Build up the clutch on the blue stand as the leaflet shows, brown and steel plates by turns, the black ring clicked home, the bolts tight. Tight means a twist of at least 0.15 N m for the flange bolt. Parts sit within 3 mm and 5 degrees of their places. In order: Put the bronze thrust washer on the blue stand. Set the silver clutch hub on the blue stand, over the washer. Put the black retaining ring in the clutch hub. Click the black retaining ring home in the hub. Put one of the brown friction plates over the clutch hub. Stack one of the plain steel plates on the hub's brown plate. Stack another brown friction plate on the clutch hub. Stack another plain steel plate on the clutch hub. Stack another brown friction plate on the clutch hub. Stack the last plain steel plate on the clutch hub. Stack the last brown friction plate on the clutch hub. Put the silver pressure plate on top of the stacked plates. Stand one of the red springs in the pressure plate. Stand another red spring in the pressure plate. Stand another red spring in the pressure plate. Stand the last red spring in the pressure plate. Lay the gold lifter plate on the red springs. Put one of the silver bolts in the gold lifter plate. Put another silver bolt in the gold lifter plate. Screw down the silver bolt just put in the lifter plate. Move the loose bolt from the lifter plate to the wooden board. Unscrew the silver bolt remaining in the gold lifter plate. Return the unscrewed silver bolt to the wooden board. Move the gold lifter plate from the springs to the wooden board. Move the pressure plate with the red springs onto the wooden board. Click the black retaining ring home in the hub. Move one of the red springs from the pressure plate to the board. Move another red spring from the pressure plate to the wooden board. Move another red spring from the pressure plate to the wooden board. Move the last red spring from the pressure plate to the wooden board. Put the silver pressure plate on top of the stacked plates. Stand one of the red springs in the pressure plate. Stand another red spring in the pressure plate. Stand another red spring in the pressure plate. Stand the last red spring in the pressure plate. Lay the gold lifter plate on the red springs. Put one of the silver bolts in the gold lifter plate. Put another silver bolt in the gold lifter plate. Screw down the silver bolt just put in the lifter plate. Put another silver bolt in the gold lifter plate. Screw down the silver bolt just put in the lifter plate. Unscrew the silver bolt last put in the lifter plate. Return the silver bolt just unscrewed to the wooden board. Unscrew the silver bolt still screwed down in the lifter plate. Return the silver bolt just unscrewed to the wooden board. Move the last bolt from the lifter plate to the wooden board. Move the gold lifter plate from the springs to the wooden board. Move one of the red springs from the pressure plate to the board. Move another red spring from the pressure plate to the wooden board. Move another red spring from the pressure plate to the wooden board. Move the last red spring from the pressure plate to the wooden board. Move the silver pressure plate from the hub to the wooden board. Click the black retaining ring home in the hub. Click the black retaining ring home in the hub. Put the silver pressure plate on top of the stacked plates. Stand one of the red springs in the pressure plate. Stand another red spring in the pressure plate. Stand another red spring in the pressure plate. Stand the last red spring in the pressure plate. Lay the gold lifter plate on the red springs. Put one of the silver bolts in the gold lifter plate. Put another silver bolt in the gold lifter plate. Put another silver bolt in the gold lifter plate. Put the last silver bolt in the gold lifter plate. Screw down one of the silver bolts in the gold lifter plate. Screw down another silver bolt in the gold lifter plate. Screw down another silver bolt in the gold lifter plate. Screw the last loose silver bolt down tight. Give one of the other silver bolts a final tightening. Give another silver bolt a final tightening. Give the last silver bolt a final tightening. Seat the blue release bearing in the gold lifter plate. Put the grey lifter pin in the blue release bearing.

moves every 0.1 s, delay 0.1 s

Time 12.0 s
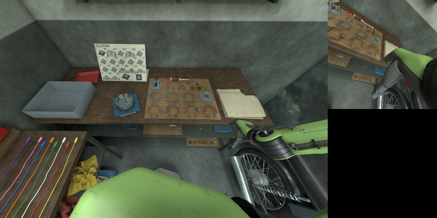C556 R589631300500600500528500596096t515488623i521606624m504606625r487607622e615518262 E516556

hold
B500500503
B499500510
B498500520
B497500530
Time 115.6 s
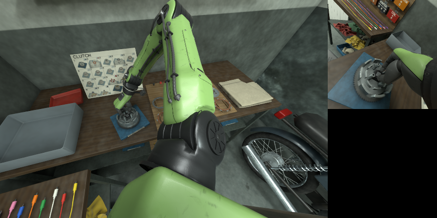C552 R448631343500600499418499443004t515533624i516560626m506544574r490540566e511526352 E434552

R500506500e499505500
hold
Rt499501500i499503501
hold
Ri499504501
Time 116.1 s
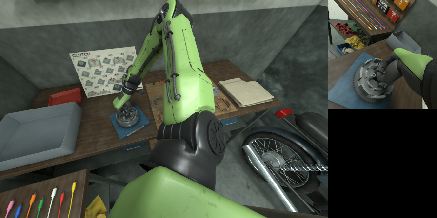C552 R448630343500600498418499443004t515532625i516558625m506544574r490540566e511527353 E434552

R501504501i499505501
R501500501e499496500
R501491501t499501499i499506501e499488500
R501482500e500481500
R501477499i500499500e500477500
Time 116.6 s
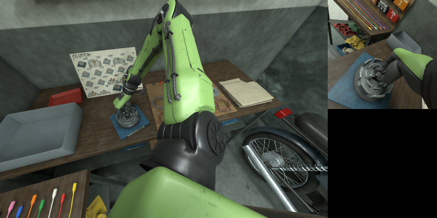C552 R448631342500600498418499443005t515533624i515562626m506544574r490540566e511527352 E434552

R501479498t500499500e500479500
R500487499e499486500
hold
R499500501
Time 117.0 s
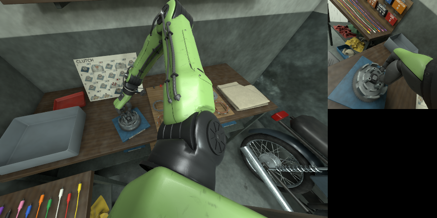C552 R448631342500600499418499443005t514533624i515562626m506544574r490540566e511527352 E434552

hold
hold
hold
Ri500499500 B497500499
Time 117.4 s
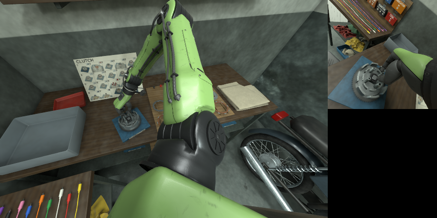C552 R448631342500600499418499443005t514533624i515561626m506544574r490540566e511527352 E434552

B486500493
B471500484
B458501475
R506497498 B452502471
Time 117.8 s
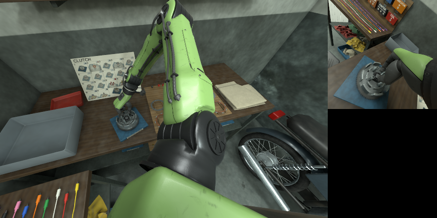C552 R449631342501600498418500443004t514533624i515561626m506544574r490540566e514527351 E434552

B454501473
B465501482
R495501500 B482501490
hold
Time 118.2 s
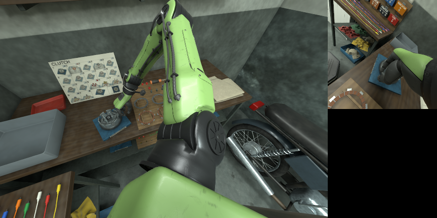C552 R447630343499600499418499443004t514533624i515561626m506544574r490540566e509527353 E434552

hold
hold
hold
hold
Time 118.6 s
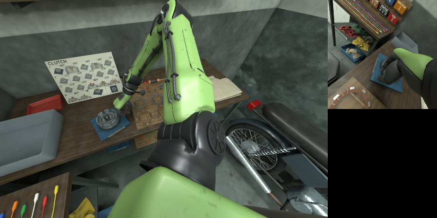C552 R448631342500600498418499443004t514533624i515561626m506544574r490540566e512527352 E434552

hold
hold
hold
hold
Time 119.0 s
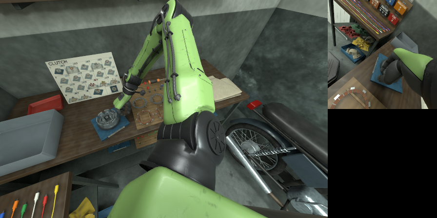C552 R448631342500600498418499443004t514533624i515561626m506544574r490540566e511527352 E434552

R501502499500504500500t501499500i500502499
R501505499499508501500t501493500i500507499
R501507499499513501500
R502509499499516501500
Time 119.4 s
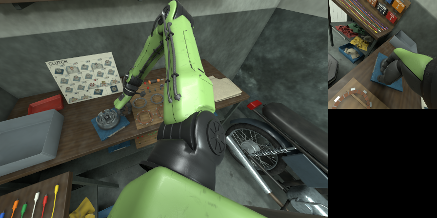C552 R448632342500600498414499448007t515531624i516562625m506544574r490540566e513528353 E434552

R503510498499517502500
R503509497499517502500
R503508498499518501500
R504508498499518501500
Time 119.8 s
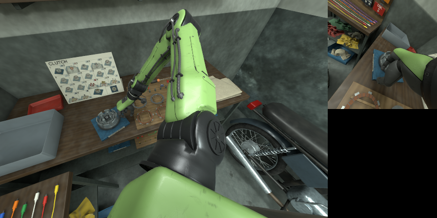C552 R449636342497600497404496471015t515526624i516567625m506544574r490540566e520533354 E434552

R505508498499517501500
R506507499499517501500
R507507499499518501500
R507506498498518502500
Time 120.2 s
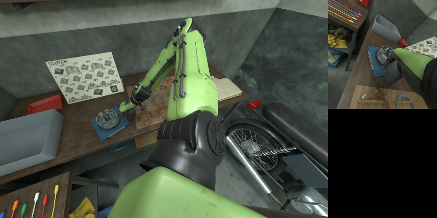C552 R451639341494600496400494497015t515526624i516567625m506544574r490540566e526538354 E434552

R508505498498517502500
R508505499499517501500
R509504499499518500500
R510503499498518501500
